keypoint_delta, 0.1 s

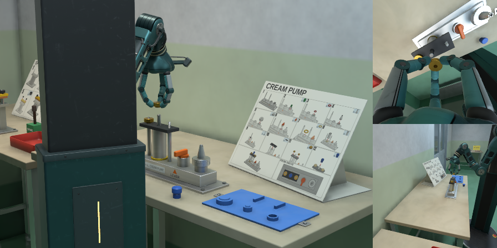R -85 324 1756, 0 100 1, -28 0 -96, 23, tips 0 -19 152, 17 10 152, -18 10 152. Base. Camera 1397, 0 22 98, 100 0 0

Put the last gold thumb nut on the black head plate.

R523505482500501482505500512t500510496i488493494m512492494 B500500500
